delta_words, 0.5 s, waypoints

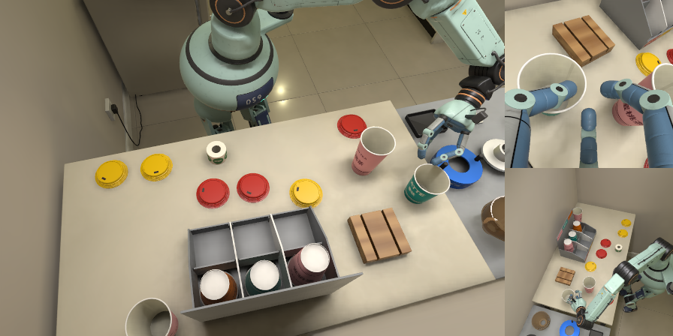R 452 692 421, -53 56 -64, -70 13 70, 30, tips 0 -23 146, 19 11 146, -20 11 146. Base. Camera 823, 0 88 48, 100 0 0

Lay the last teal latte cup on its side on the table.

R left 13 down 41 near 15 close 12t500507500i495497500m505497500 B500500500
